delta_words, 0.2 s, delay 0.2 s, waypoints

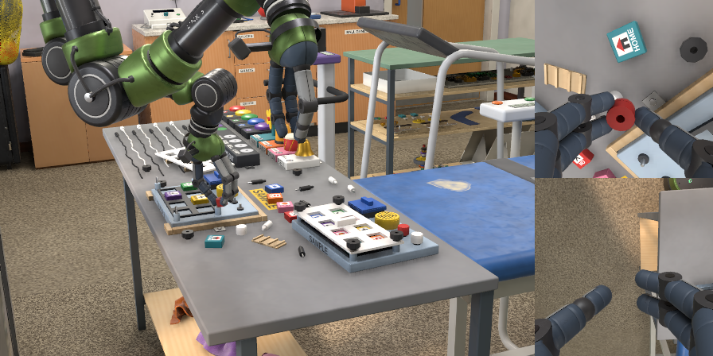R 30 236 968, 0 100 0, -35 0 94, 20, tips 0 -19 145, 12 18 147, -12 18 147. L -118 502 1458, 24 96 -11, -80 26 54, 16, tips 0 17 145, 12 -17 147, -12 -16 147. Base. Camera 1387, -1 30 95, 100 3 0

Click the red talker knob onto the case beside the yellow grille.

R right 0 tipaway 0 close 1t500500500i500499500m500500500 L left 2 up 1 near 80 tipnear 4 ccw 42 tipleft 10 close 15t500495498i500505499m500505499 B500500500
